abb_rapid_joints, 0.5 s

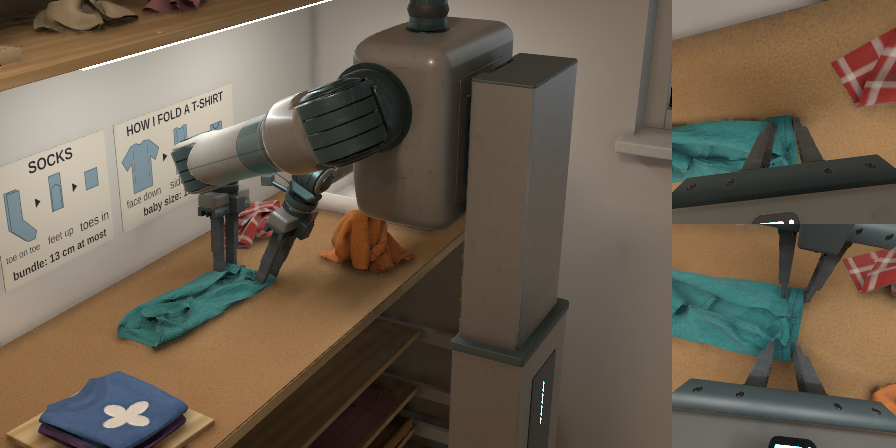R joints 50 44 -89 127 -152 77 87, 485 -155 19, 39 13 -91, 2 -99 -13, 34. L joints 66 -16 -90 46 -112 86 64, 601 -162 16, -5 12 -99, 0 -99 -12, 35. Torso joints 796. Base. Camera -591 1394 892, 47 -80 -37, -86 -50 -1
T_ROB_R: MoveAbsJ [49.6,44.4,-88.6,127.3,-151.9,77.1,87.3], vmax, fine, tool0;
T_ROB_R: g_MoveTo 34.2;
T_ROB_L: MoveAbsJ [66.5,-15.9,-90.3,46.2,-111.6,86.4,64.4], vmax, fine, tool0;
T_ROB_L: g_MoveTo 34.6;
Set_torso [795.9];
Set_base [0.0,0.0,0.0];

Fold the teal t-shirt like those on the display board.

T_ROB_R: MoveAbsJ [49.3,44.5,-88.6,127.0,-152.6,76.3,87.4], vmax, fine, tool0;
T_ROB_R: g_MoveTo 28.3;
T_ROB_L: MoveAbsJ [66.3,-16.6,-90.6,44.4,-111.5,86.8,63.5], vmax, fine, tool0;
T_ROB_L: g_MoveTo 28.8;
Set_base [0.1,0.0,0.0];
